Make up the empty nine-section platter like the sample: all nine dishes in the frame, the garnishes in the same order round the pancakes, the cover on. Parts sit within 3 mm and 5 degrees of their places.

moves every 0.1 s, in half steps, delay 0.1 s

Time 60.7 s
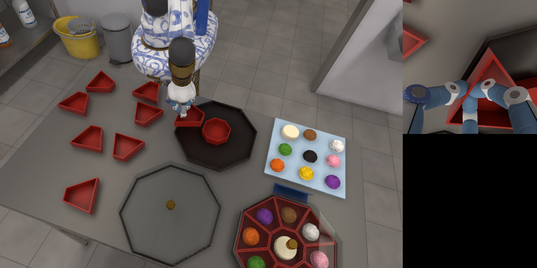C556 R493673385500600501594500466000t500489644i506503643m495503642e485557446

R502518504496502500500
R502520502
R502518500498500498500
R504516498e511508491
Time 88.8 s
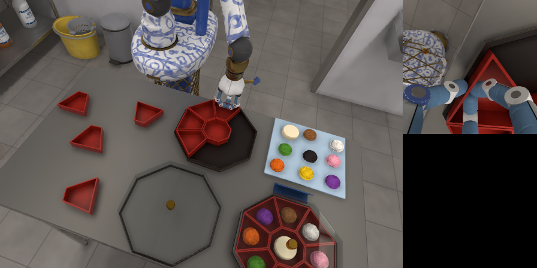C556 R536683404499600500465500406004t500488645i507505644m492505643e508563454

R500500500t500495500i506503500m495502500
Rt500493501i510505502m493503502
Rm492504503
R498496500t500497502m494503503
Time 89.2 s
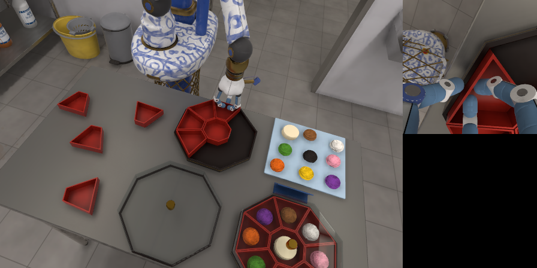C556 R536683404499600500465500406016t500482645i513508644m487507644e508563454

R498482500t500498502i503501502m496502502
R500468500t500499501
R498464500
R490464499
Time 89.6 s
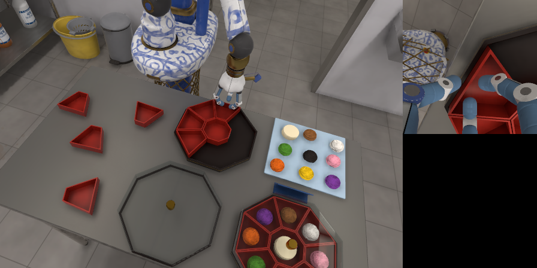C556 R536679404499600500465499406025t500479647i518510647m483510646e507561456

R468472498
R446482496
R424490494e469482506
R408494493e464482503
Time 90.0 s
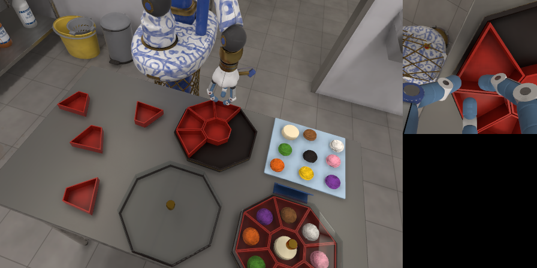C556 R527673404499600500465500406025t500479647i518510647m483510647e501557458

R402498494
R400500492
R400500492500502502500
R398498494
